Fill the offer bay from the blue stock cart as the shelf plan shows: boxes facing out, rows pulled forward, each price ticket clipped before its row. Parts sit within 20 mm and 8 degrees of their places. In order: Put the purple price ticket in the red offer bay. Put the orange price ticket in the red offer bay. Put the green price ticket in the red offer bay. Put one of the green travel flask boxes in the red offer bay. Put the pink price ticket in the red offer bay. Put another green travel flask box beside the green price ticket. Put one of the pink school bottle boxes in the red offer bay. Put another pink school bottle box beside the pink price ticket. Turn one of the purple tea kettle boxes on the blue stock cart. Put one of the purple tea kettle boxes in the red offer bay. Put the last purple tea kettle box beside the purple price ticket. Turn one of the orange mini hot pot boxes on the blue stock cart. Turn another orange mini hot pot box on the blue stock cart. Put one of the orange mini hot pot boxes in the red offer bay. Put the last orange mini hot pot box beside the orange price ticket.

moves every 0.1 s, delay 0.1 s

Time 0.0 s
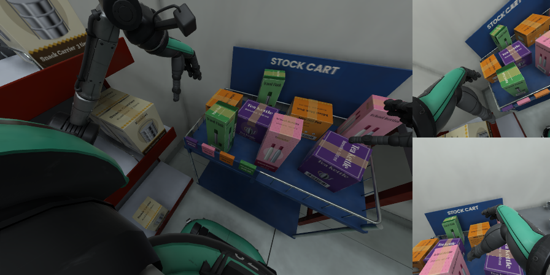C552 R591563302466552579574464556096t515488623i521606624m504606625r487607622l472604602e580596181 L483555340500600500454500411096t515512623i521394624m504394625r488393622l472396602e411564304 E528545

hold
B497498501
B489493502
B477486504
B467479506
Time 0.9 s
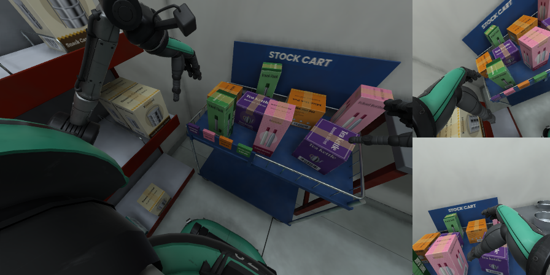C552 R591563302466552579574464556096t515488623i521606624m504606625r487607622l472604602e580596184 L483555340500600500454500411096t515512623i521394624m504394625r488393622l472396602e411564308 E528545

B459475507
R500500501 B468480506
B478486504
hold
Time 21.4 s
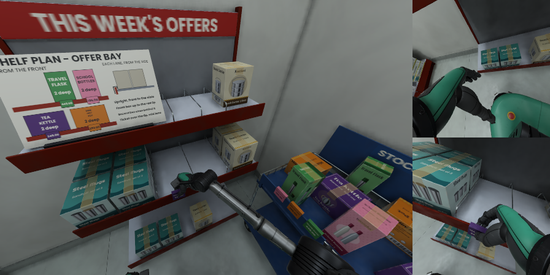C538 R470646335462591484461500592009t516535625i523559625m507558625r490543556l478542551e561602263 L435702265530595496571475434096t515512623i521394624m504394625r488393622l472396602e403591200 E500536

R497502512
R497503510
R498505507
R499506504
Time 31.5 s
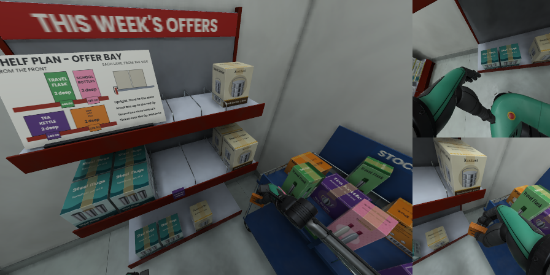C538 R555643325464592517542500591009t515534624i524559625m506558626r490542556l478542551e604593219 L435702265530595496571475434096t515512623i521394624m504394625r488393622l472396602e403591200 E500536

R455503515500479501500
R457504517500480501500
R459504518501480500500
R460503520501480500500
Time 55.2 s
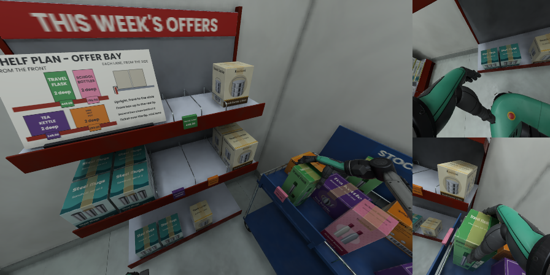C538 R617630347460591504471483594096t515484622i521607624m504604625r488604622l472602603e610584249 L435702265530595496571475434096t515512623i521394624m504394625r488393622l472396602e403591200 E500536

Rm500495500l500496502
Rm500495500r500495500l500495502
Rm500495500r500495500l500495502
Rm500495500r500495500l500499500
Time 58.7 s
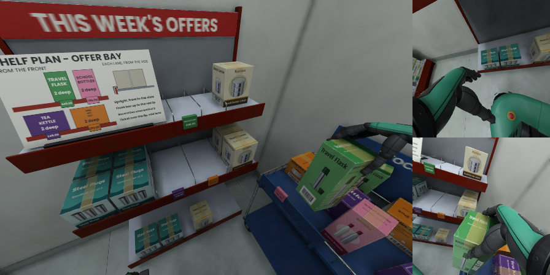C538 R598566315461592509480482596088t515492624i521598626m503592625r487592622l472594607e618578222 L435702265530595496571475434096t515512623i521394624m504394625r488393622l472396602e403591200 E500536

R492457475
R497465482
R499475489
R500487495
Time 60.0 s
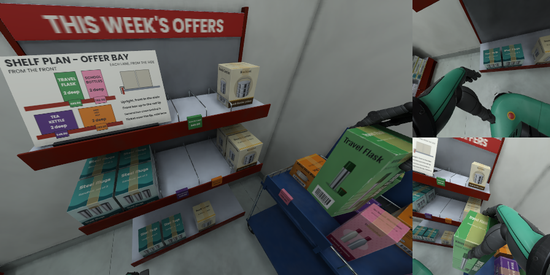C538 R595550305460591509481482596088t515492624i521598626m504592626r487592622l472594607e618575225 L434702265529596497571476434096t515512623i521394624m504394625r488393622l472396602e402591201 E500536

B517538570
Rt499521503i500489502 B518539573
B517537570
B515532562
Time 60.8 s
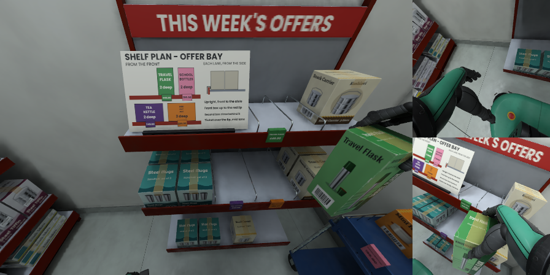C538 R595550305461592509481483597088t515492624i521598626m504592626r487592622l472594607e621575223 L436702264530595496571475434096t515512623i521394624m504394625r488393622l472396602e404591199 E500536

hold
R493494499500502501500
R480488502500504500500
R473479502501507500500
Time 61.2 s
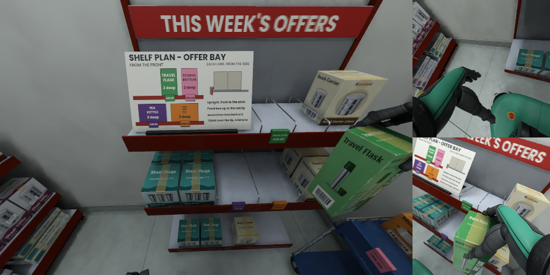C538 R594549305460591509482482597088t514491624i521598626m504592626r487592622l472594607e619574224 L435702265530595496571475434096t515512623i521394624m504394625r488393622l472396602e402591200 E500536

R475473500501510501500t502521503r500495501
R477464505501509502500
R477459513501505501500
R475456520501503500500
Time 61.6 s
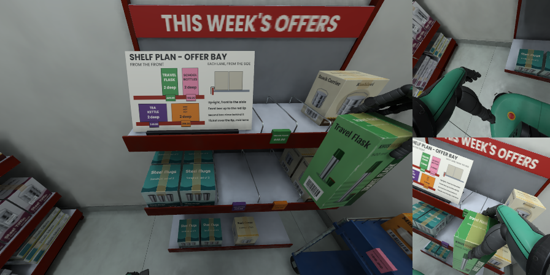C538 R584540306461591514493481598088t515491624i521598626m504592626r487592622l472594607e624568227 L435702265530595496571475434096t515512623i521394624m504394625r488393622l472396602e403591200 E500536

R473456523
R472456524501502501500
R472457523
R474459521501501501500
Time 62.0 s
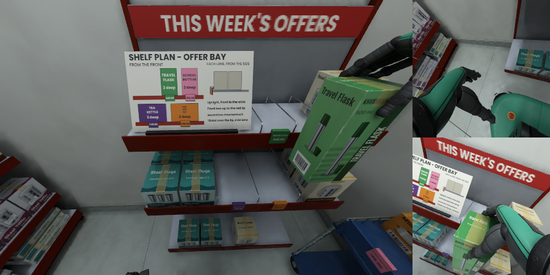C538 R574523315461591516496481598088t515491624i521598626m504592626r487592623l472594607e629542232 L435702265530595496571475434096t515512623i521394624m504394625r488393622l472396602e403591199 E500536

R477462519501501501500
R483471515
R488480511501501501500e492474506
R494489506e496489505
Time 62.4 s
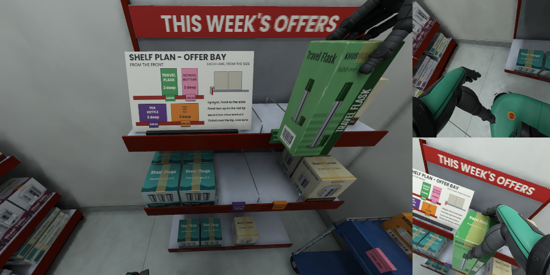C538 R564509323461591516497481598088t515491624i521598626m504592626r487592623l472594607e627518234 L435702265530595496571475434096t515512623i521394624m504394625r488393622l472396602e403591200 E500536

hold
hold
hold
hold
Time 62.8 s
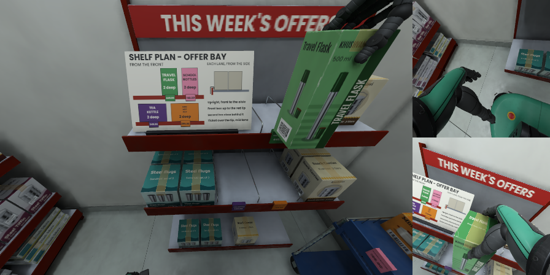C538 R563507324461590517498480598088t515491624i521598626m504592626r487592623l472594607e625515235 L435702265530595496571475434096t515512623i521394624m504394625r488393622l472396602e403591199 E500536

R500499511
R499499524
R499500534500501499500
R498500538
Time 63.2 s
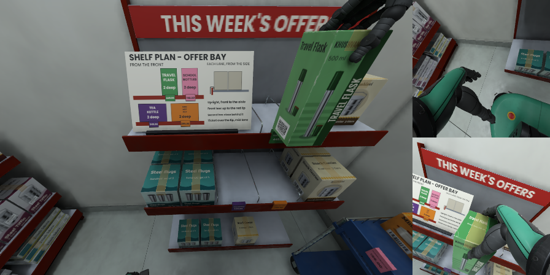C538 R563507329461590517498480598088t515491624i521598626m504592626r487592623l472594607e624513236 L435702265530595496571475434096t515512623i521394624m504394625r488393622l472396602e403591200 E500536

R499500539
R499500539
R499500538502501500500
R499499538
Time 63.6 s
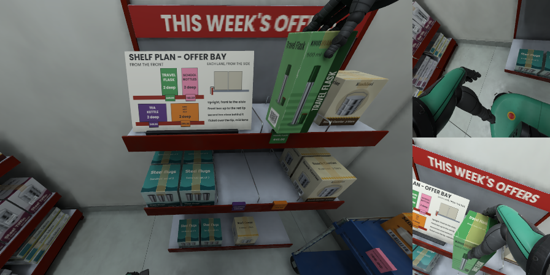C538 R562507344462591517498481598088t515491624i521598626m504592626r487592623l472594607e619504243 L435702265530595496571475434096t515512623i521394624m504394625r488393622l472396602e403591199 E500536

R499499538
R498499539
R498500539501501500500
R498499538
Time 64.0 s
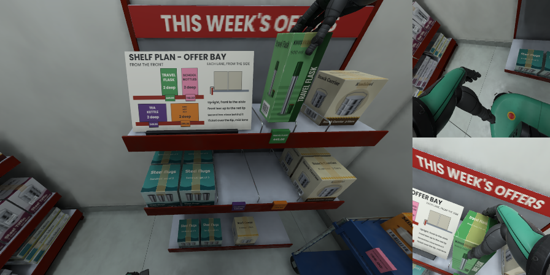C538 R561508359462591518498480598088t515491624i521598626m504592626r487592623l472594607e612498253 L435702265530595496571475434096t515512623i521394624m504394625r488393622l472396602e403591200 E500536

R499500538t499522503i499490502m501490499r501495500
R499501536501501499500
R500507529
R500513520
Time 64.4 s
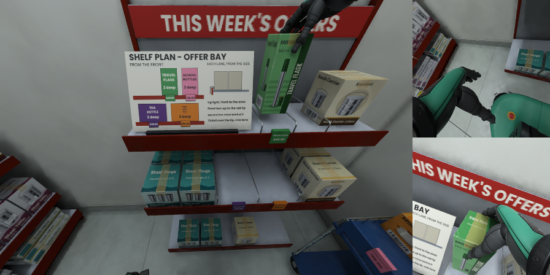C538 R561509375462591518499480598089t515491624i521598626m504592626r487592623l472594607e604496264 L435702265530595496571475434096t515512623i521394624m504394625r488393622l472396602e403591199 E500536

R500518510
R500518503
R501515499
R501511499
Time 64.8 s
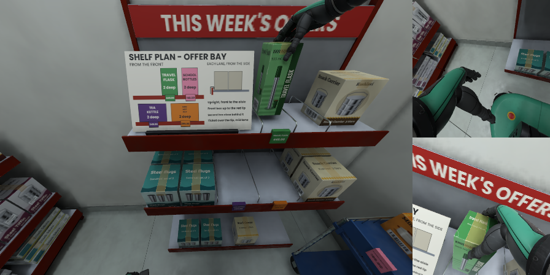C538 R560515380462591519499479598089t515491624i521599626m504592626r487592623l472594607e602498268 L435702265530595496571475434096t515512623i521394624m504394625r488393622l472396602e403591199 E500536

R499509499
R499508499
hold
hold
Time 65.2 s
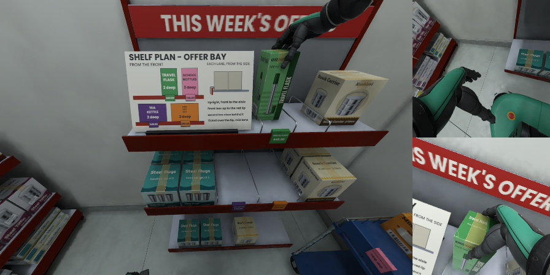C538 R561520380462591519499479598089t515491624i521599626m504592626r487592623l472594607e604500267 L435702265530595496571475434096t515512623i521394624m504394625r488393622l472396602e403591199 E500536

R500501500500500500500
hold
hold
R500499500
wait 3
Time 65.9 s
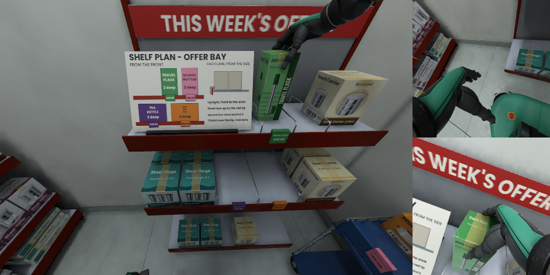C538 R561520380462591520499478598089t515491624i521599626m504592626r487592623l472594607e604500267 L435702265530595496571475434096t515512623i521394624m504394625r488393622l472396602e403591200 E500536

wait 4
R500500500t501515503i499493502m500494500r500496500
Rt500504501i500498501m500498500r500499500
Rt500499500i500499500m500501500r500501500l500501500
Rt500499500i500499500m500501500r500502500l500501499
Rt500499500i500499500m500502500r500502500l500502499
Ri500501500m500503500r500503500l500503499
Rt500499500i500508497m500509500r500508500l500506497
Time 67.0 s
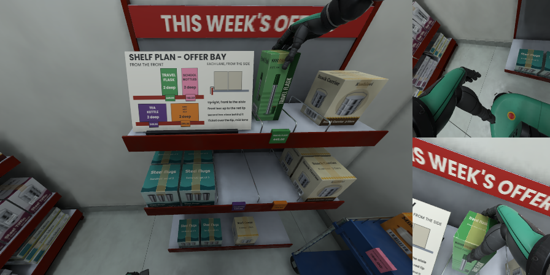C538 R561520380462590520499478598096t515485622i521602625m503593626r487593623l473593608e604500267 L435702265530595496571475434096t515512623i521394624m504394625r488393622l472396602e403591200 E500536

Rt501501501i500510496m500511500r500511500l499510495
R500498500t501502501i500509496m501509499r500509499
R500493500t501503501i500503498r500505499l500503498
R501486500t500503501i500499500l500501499
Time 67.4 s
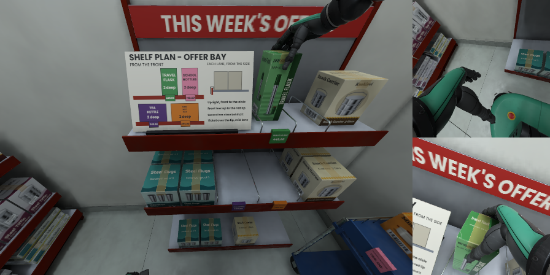C538 R561520380462591520499479598096t515485622i521608623m504604626r487604622l472603603e604500267 L435702265530595496571475434096t515512623i521394624m504394625r488393622l472396602e403591200 E500536

R502479498t500503501i500498501
R504472497l500500501
R505466496i500501500
R505464494l500500501
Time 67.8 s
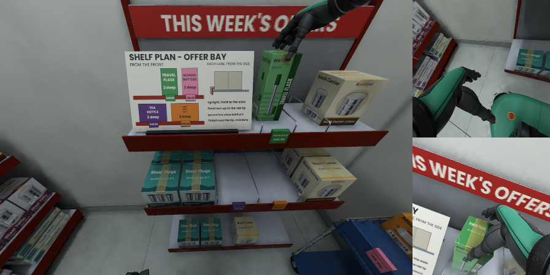C538 R562513380462591520499479598096t515488623i521605624m504605626r487606622l472604602e603498268 L435702265530595496571475434096t515512623i521394624m504394625r488393622l472396602e403591200 E500536

R502471483l500501499
R499483474t500499500
R500495474
R502502480
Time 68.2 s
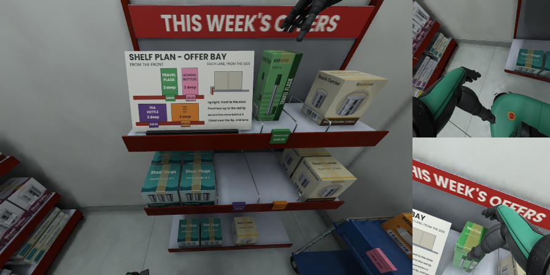C538 R563501374463591520499478598096t515488623i521605624m504606626r487606622l472604602e603495264 L435702265530595496571475434096t515512623i521394624m504394625r488393622l472396602e403591199 E500536

R503504490
hold
hold
hold
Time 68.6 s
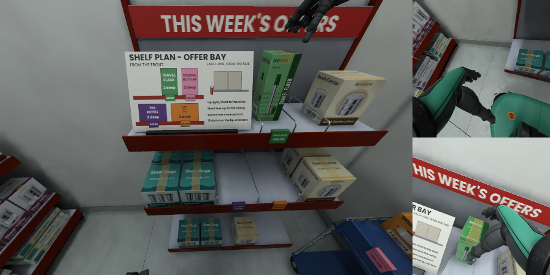C538 R563502369463591520500478598096t515488623i521605624m504606626r487606622l472604602e606495260 L435702265530595496571475434096t515512623i521394624m504394625r488393622l472396602e403591200 E500536

hold
B498497496
B494491486
B488482473
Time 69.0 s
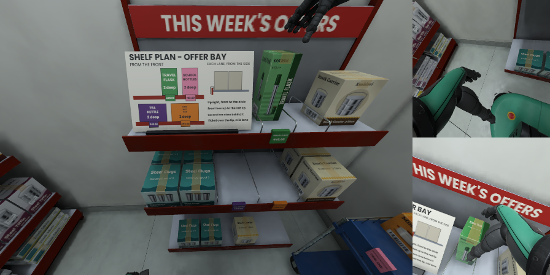C538 R563502369463591520499479598096t515488623i521605624m504606626r487606622l472604602e606495260 L435702265530595496571475434096t515512623i521394624m504394625r488393622l472396602e404591199 E500536

B482474460
B478467451
B476464446
B475464446
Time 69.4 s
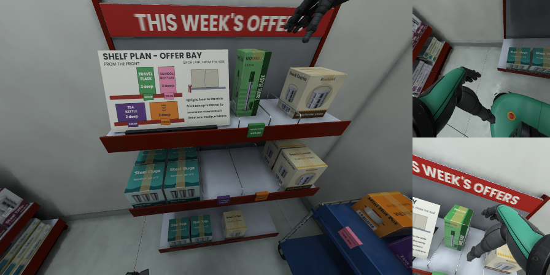C538 R563502369463591519499479598096t515488623i521605624m504606626r487606622l472604602e606495260 L435702264530595496571475434096t515512623i521394624m504394625r488393622l472396602e404591199 E500536

B477467450
B481473458
B487481470
B493490484
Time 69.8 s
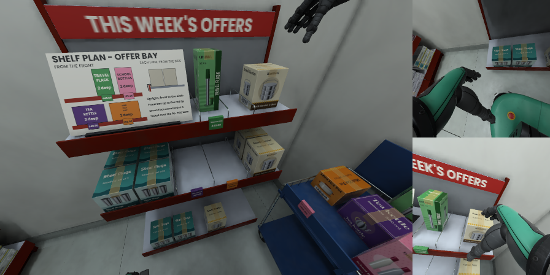C538 R563502369462590520499478598096t515488623i521605624m504606626r487606622l472604602e605495261 L435702265530595497571476434096t515512623i521394624m504394625r488393622l472396602e402591200 E500536

hold
hold
hold
hold
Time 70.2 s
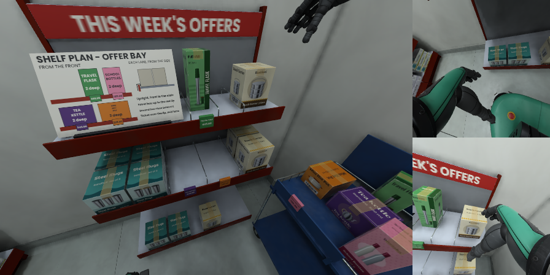C538 R563502369462591520499479598096t515488623i521605624m504606626r487606622l472604602e606495260 L435702265530595496571475434096t515512623i521394624m504394625r488393622l472396602e403591200 E500536

hold
R502499498
hold
hold
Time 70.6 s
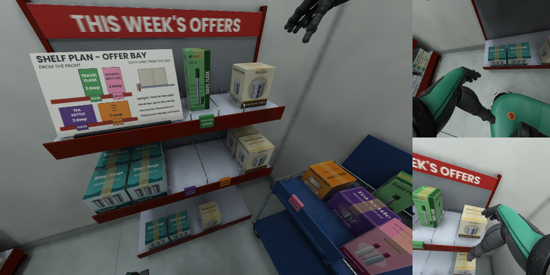C538 R563502369462591520499478598096t515488623i521605624m504606626r487606622l472604602e606495260 L435702265530595496571475434096t515512623i521394624m504394625r488393622l472396602e403591200 E500536

hold
hold
R505510494500502500500
R510522489499504500500
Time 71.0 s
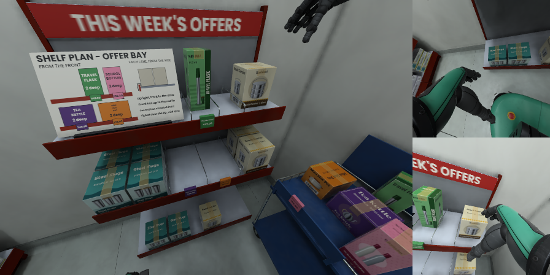C538 R563502369463591520499479598096t515488623i521605624m504606626r487606622l472604602e606495260 L435702265530595496571475434096t515512623i521394624m504394625r488393622l472396602e403591199 E500536

R515535484499506499500
R518542480499507499500
R519548478498508499500
R520549477498509499500
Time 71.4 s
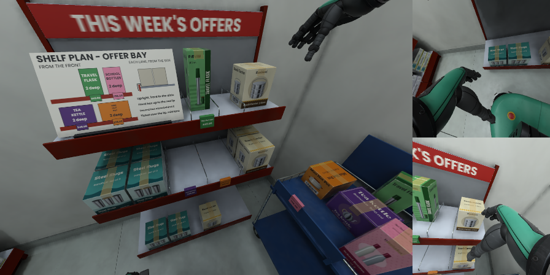C538 R569514363465591522507479598096t515488623i521605624m504606626r487606622l472604602e614500252 L435702265530595496571475434096t515512623i521394624m504394625r488393622l472396602e403591200 E500536

R520550478497509499500
R519550478497509499500
R519550478497509499500
R519550478498510499500
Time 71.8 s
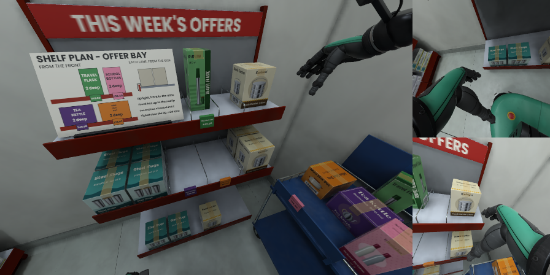C538 R577534354469592523519482597096t515488623i521605624m504606626r487606622l472604602e622510243 L435702265530595496571475434096t515512623i521394624m504394625r488393622l472396602e403591200 E500536

R518551479497510499500
R518552479497511499500
R518552480497511499500
R518552480497512499500e501566486
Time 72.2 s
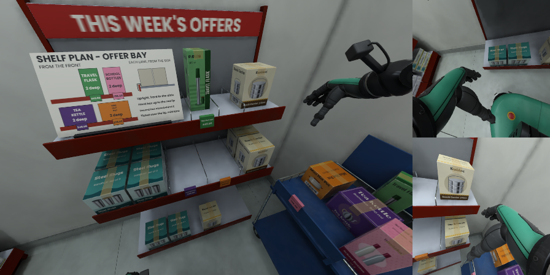C538 R584554346473593525532484593096t515488623i521605624m504606626r487606622l472604602e629530236 L435702265530595496571475434096t515512623i521394624m504394625r488393622l472396602e403591200 E500536

R518552481496512498500
R518553481496513498500
R517554482496514499500
R516555482495515499500
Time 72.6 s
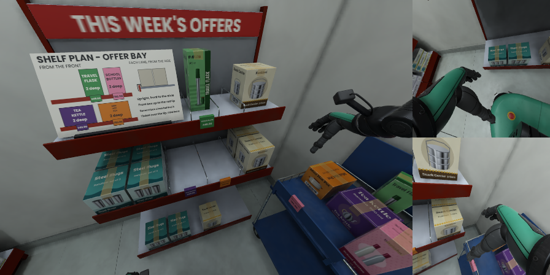C538 R592575338479594526547486587096t515488623i521605624m504606626r487606622l472604602e628555229 L435702265530595496571475434096t515512623i521394624m504394625r488393622l472396602e403591200 E500536

R515555484495516499500
R514555486495517500500e495512490
R512555490496518500500e498506497
R510554492496519500500
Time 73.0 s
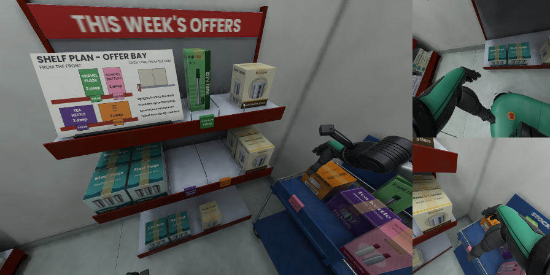C538 R598596332484595525565491575096t515488623i521605624m504606626r487606622l472604602e624565223 L435702265530595496571475434096t515512623i521394624m504394625r488393622l472396602e403591200 E500536

R508551496496519500500
R506549498495520501500
R505551500495520502500
R505553501496519502500
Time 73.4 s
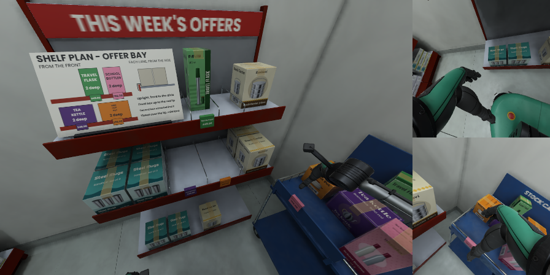C538 R602617330490597523583495556096t515488623i521605624m504606626r487606622l472604602e623569227 L435702265530595496571475434096t515512623i521394624m504394625r488393622l472396602e403591200 E500536

R506553500497516501500
R508550498497513501500
R508540496498509501500
R507527496499506500500e493509501
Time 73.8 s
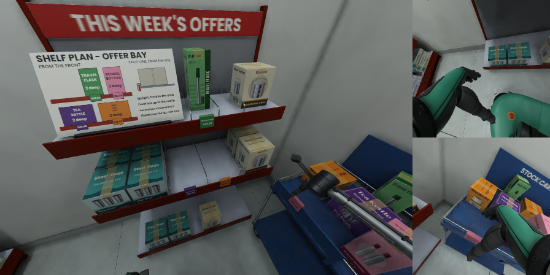C538 R605638329493598520594500535096t515488623i521605624m504606626r487606622l472604602e614583231 L435702265530595496571475434096t515512623i521394624m504394625r488393622l472396602e403591200 E500536

R504513498
hold
R500500500
hold
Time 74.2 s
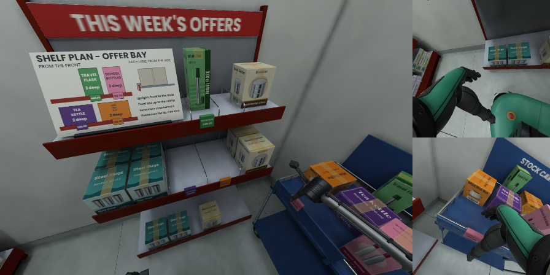C538 R607645328494598520595500530096t515488623i521605624m504606626r487606622l472604602e612585231 L435702265530595496571475434096t515512623i521394624m504394625r488393622l472396602e403591200 E500536

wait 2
Ri501500500r500492501l500499501
Ri502501500m501501500r501463496l501482507
Rm502501500r502438470l505450500
Ri502500500r503447450l508437473
Ri501500500r502473454l505456454
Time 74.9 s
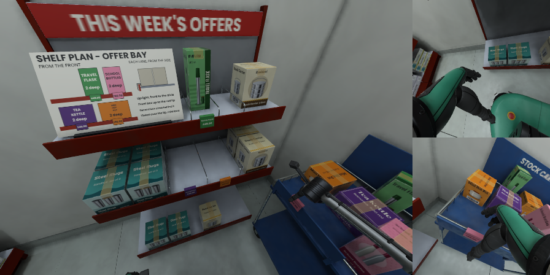C538 R607645328494598520595500530096t515488623i523606624m505606626r488567616l473583609e612585231 L435702265530595496571475434096t515512623i521394624m504394625r488393622l472396602e403591200 E500536

Rr501495473l502483460
Rl500499482
Rr500500495
Rt500505502i500494501m500494500l501501497
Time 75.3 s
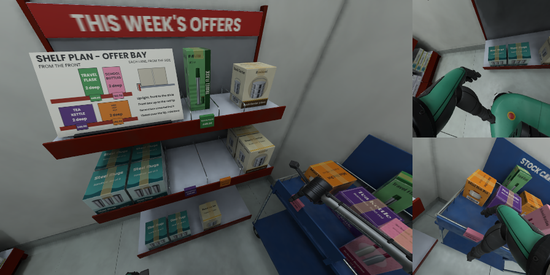C538 R607645328494598520595500530096t515488623i523605625m506606626r490540569l478538563e612585231 L435702265530595496571475434096t515512623i521394624m504394625r488393622l472396602e403591200 E500536

Rt500511502i500488501m500489500
Rt500511501m500489500
Rt500512500i500494499m500489500
Rt499510500i500494499m500489500
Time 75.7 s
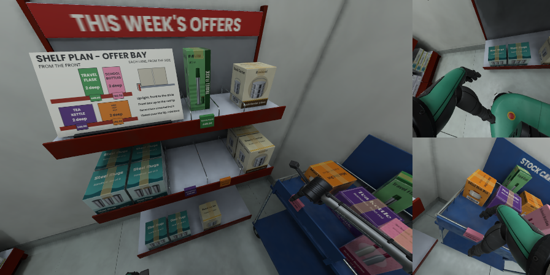C538 R607645328494598520595500530082t516497625i523593627m506597626r490540566l479539560e612585231 L435702265530595496571475434096t515512623i521394624m504394625r488393622l472396602e403591200 E500536

Rt499511500i500491500m500488500
Rt500512500i500490500m500488500
Rt500510500i500490500m500488500
Rt500509500i500489500m500489500
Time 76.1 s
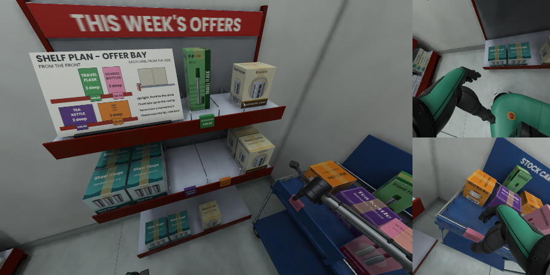C538 R607645328494598520595500530058t515510625i523584626m506583626r490540566l479539560e612585231 L435702265530595496571475434096t515512623i521394624m504394625r488393622l472396602e403591200 E500536

Rt500509500i500490500m500494500
Rt500502500i500494500m500496500
Rt500503500
Rt500502499i500498499m500497499l500500499
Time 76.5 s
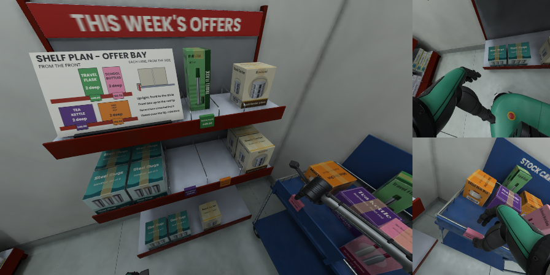C538 R607645328494598520595500530037t515520625i523572626m506573626r490540566l479539560e612585231 L435702265530595496571475434096t515512623i521394624m504394625r488393622l472396602e403591200 E500536

Rt501507499i500496499m500496499r500500498l500500498
Rt500501500i501500500m501500500r500501500l500500499
Rm500501500r500500501
Ri500502500r500500501l500500501
Rt500499500
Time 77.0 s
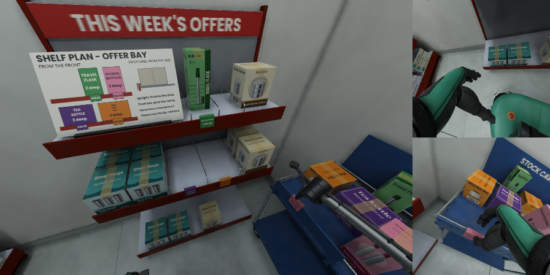C538 R607645328494598520595500530033t515523624i524571626m506571625r490540566l479539559e612585231 L435702265530595496571475434096t515512623i521394624m504394625r488393622l472396602e403591200 E500536

hold
R500501500
R501510500
R502519501500501500500
R502525501
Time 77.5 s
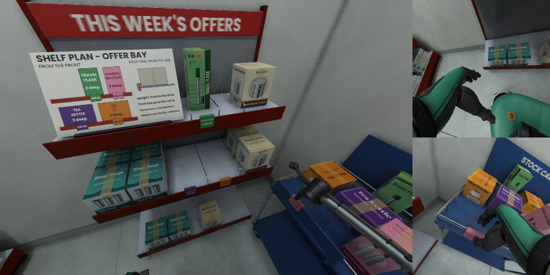C538 R607647329494598520595500530034t515522624i523571625m506571625r490540566l479539560e612586231 L435702265530595496571475434096t515512623i521394624m504394625r488393622l472396602e403591200 E500536

R501524501
R501520500500500500500
R500515500
R500509500
